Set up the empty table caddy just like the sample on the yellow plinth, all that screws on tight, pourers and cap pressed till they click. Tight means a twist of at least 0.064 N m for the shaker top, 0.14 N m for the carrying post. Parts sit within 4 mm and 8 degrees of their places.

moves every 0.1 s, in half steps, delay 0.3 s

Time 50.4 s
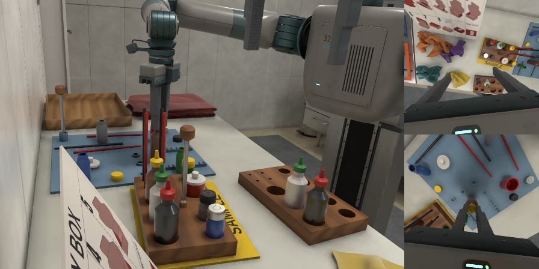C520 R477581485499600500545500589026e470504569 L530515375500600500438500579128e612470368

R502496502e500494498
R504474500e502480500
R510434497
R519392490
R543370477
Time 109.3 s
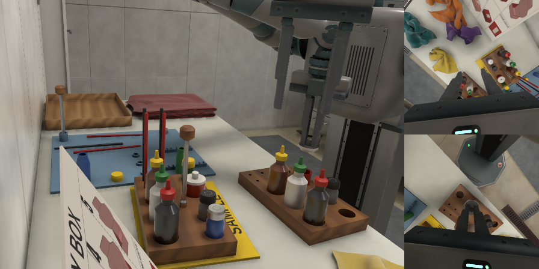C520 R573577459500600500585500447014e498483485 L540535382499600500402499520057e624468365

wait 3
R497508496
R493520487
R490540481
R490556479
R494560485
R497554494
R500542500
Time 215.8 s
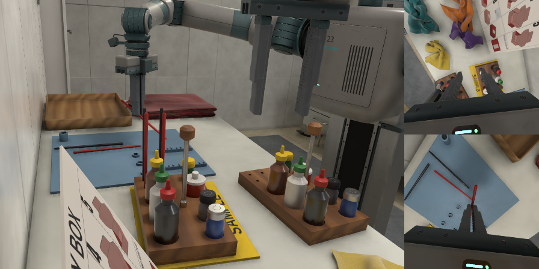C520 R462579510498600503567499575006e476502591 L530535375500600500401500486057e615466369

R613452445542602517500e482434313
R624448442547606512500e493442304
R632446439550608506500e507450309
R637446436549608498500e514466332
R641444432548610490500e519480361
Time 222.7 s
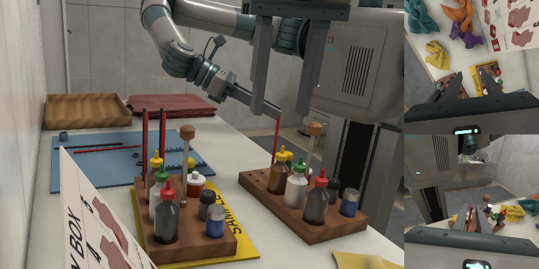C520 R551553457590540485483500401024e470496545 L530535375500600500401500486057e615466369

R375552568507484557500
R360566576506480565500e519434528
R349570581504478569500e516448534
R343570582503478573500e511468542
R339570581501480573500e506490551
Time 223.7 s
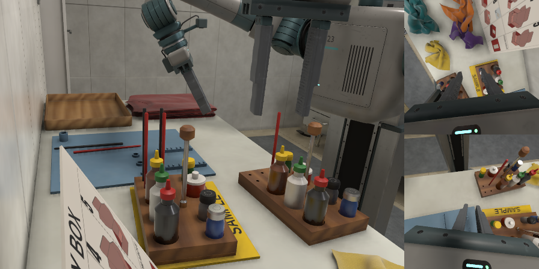C520 R502568482540592501505499400024e475481564 L530535375500600500401500486057e615466369

R338556573487480573500e507564595
R338554571485478573500e512578604
R341552570483478571500e519584611
R343550568483480571500e525600612
R358548562482482564500
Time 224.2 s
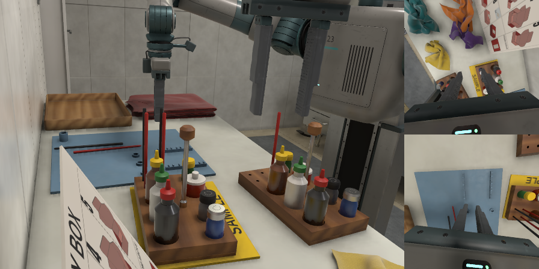C520 R469580497491600498520499402024e476492583 L530535375500600500401500486057e615466369

R381546554483484554500
R417546538489488539500
R451544524493492525500
R479532510
hold
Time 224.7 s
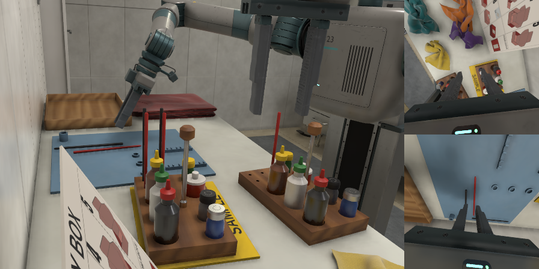C520 R438592510450585482533499406024e481509603 L529535375500600500401500486057e615466369

hold
hold
hold
hold
hold
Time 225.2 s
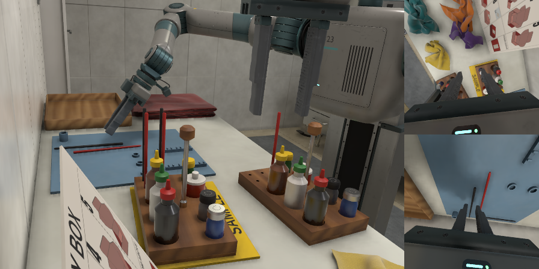C520 R435596511446582480535500406024e482512605 L530535375500600500401500486057e615466369

hold
hold
R502496498
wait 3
R506508497
R506520497
R506536497500498502500
R504544498e491528487
R504542500
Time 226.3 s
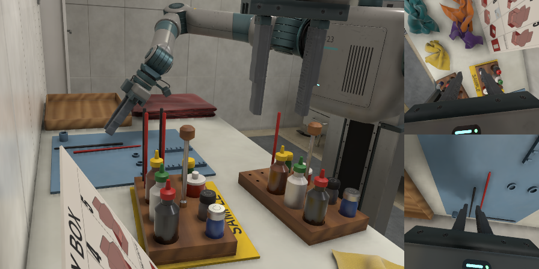C520 R435596511446582480535500406024e482512604 L530535375500600500401500486057e615466369

R504536500500500500500
R502522500
hold
hold
R502500500500500500476
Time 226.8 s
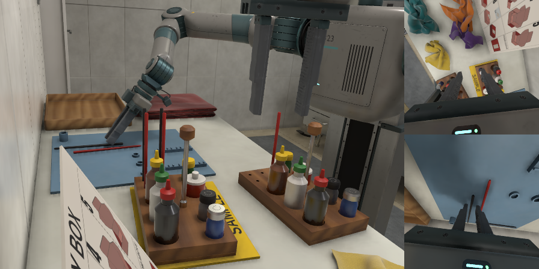C520 R436605511445581480535500406024e481516602 L529535375500600500401500486057e615465369

hold
hold
hold
hold
hold
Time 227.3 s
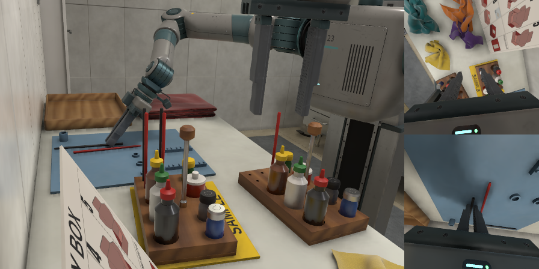C520 R436606511445581479535500406007e481516602 L530535375500600500401500486057e615465369

R502482500
R504462498
R511432495500500496500
R525412491503502492500
R555404478509504479500e490452479
R589406466512508467500e479438453
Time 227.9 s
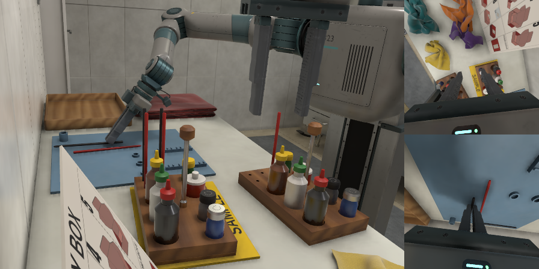C520 R436601511446582479535500406006e481515603 L529535375500600500401500486057e615465369

R616412454515510456500
R635416450518512448500
R646418445519512444500
R652422442519512440500e470434394
R656424440518512438500e475440390
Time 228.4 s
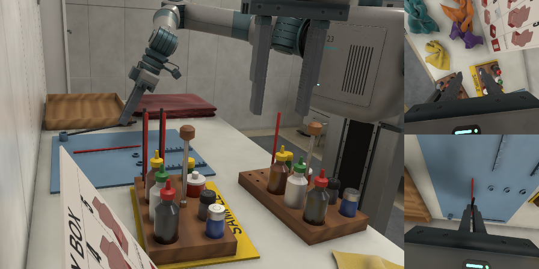C520 R452583504464593488530499405006e478504596 L530535375500600500401500486057e615466369

R658424438516512437500e480446395
R663428437516512435500
R665430435514512435500
R665436433512514433500
R665442431512514433500
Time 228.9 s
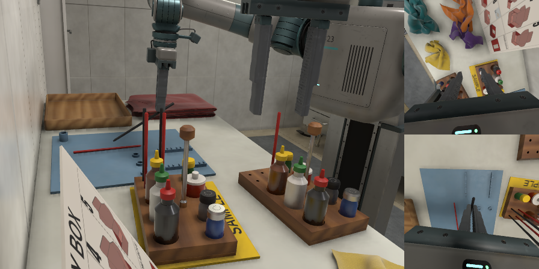C520 R483569492504600501522500402006e474492576 L530535375500600500401500486057e615466369

R668454429510514431500e486514412
R670462428508514430500
R670470428506516430500
R666474429506516430500
R645482437505514438500
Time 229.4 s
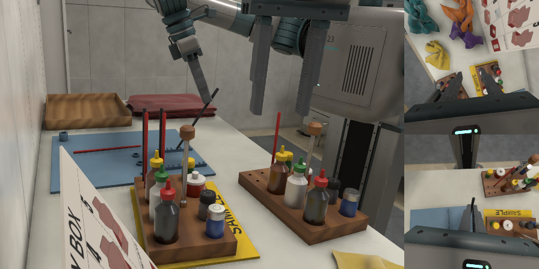C520 R516558478548587506513500401006e471492558 L530535375500600500401500486057e615466369

R619492446502512448500
R583508462500510464500
R553522476501506476500
R528522487
hold
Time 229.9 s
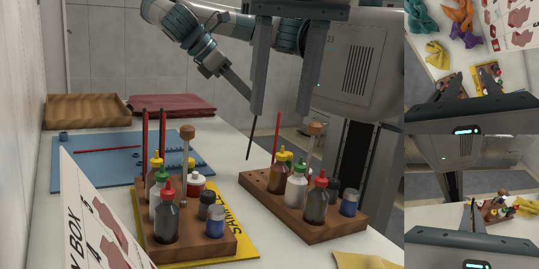C520 R543555466579562503504500400006e469504546 L530535375500600500401500486057e615466369

hold
hold
hold
R502498502
hold
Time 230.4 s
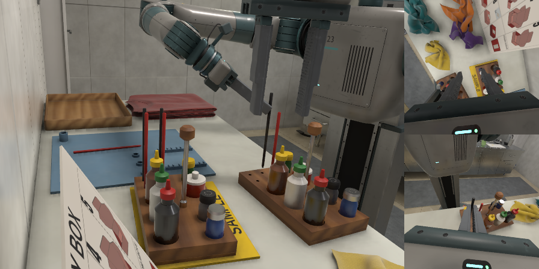C520 R546558465582557503503500400006e468508544 L530535375500600500401500486057e615466369

R502498504
hold
hold
hold
hold
R500500502
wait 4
R502504500
R502512498
R502520498
R502524498
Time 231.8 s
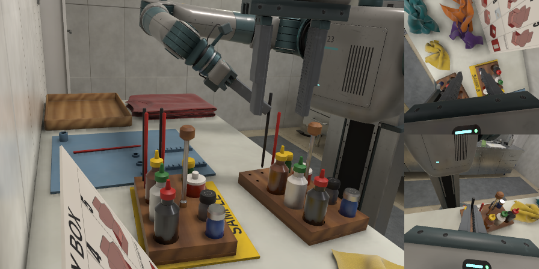C520 R546558465582557503503500400006e468508544 L530535375500600500401500486057e615466369

R502526500
R502526500
R504524500
R506524501
R506524501
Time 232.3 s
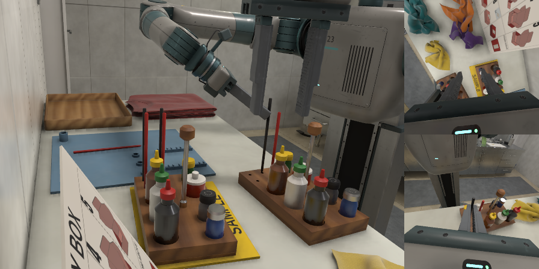C520 R546563465582557503503500400006e468511544 L530535375500600500401500486057e615466369

R506522501
R504516500
hold
hold
hold
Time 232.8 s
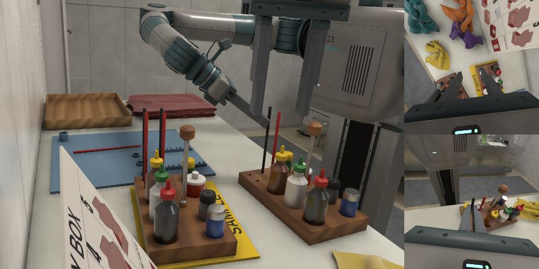C520 R547568464582557503503500400006e468514543 L530535375500600500401500486057e615466369

R502502502500502502514
R502502502500502502504
hold
R502498500498500500500
R502498500
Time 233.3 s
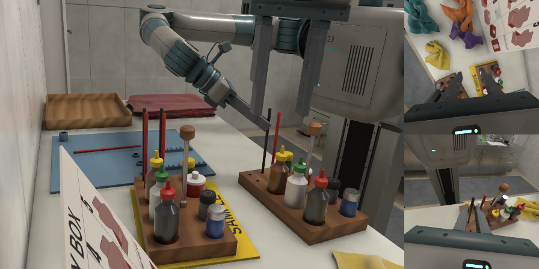C520 R547569464582557502502500400016e468514543 L530535375500600500401500486057e615466369

hold
R502498500500500500514
hold
R502498502
hold
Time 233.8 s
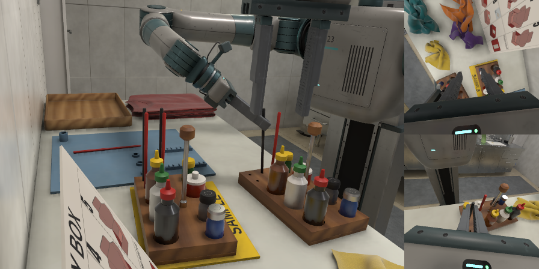C520 R547569464582557502502500400012e468514543 L530535375500600500401500486057e615466369

hold
hold
R502490500
R502474500
R502444500
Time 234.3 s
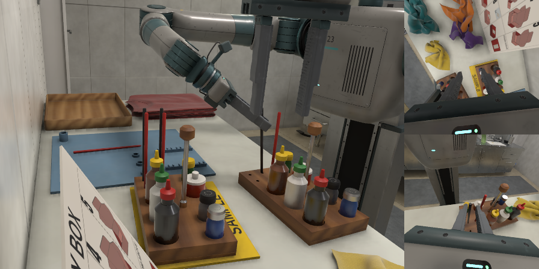C520 R547568464582557502502500400024e468514543 L530535375500600500401500486057e615466369

R502410502e504446500
R498394504500496502500e504440502
R491398507500490504500e507438491
R476428515499476508500
R455466525499458512500
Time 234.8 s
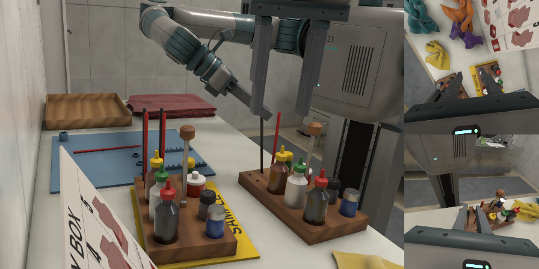C520 R546557464582558502503500400024e468507544 L530535375500600500401500486057e615466369

R431502536496438520500
R406528547491418527500
R387542553486402531500
R375550553482394532500e514490431
R369552551478392530500e516466450
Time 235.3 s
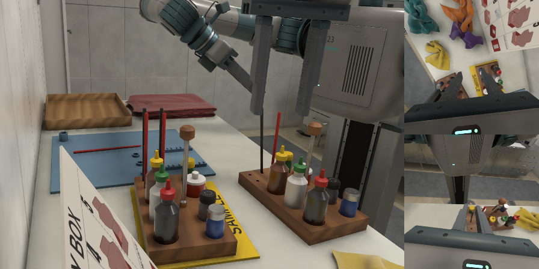C520 R536550469571566524533499406024e470500536 L530535375500600500401500486057e615466369

R368552547475390527500e519432474
R366550544469390522500e518420498
R366548540466390518500e513428528
R366548538464390512500e499462558
R369548535463390506500e488498585
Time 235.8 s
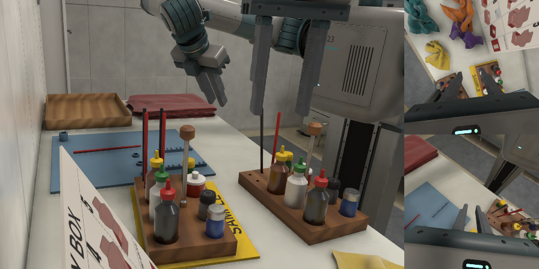C520 R510561479528583549588498453024e473492529 L530535375500600500401500486057e615466369

R373548531462390499500e481526609
R378548530463390493500e481542629
R384546528465392490500
R390546527468394484500
R396544528470398480500
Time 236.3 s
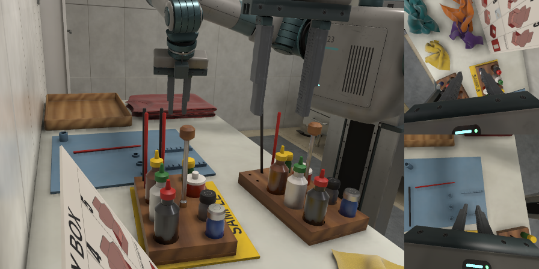C520 R484571486493595531596498528024e471490546 L530535375500600500401500486057e615466369

R402542529475400477500
R406540527479404475500
R412538528483406474500
R416536530487408472500
R418534530491408471500
